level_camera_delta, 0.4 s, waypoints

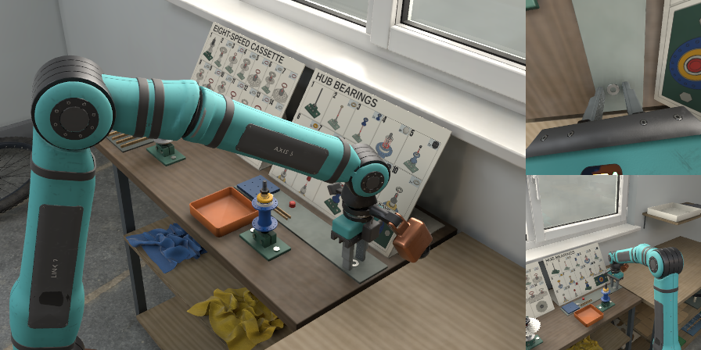R 192 855 1000, 0 100 0, 73 0 68, 33. Camera 873, 0 54 84, 100 0 0

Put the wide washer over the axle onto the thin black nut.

R500501500500500500495
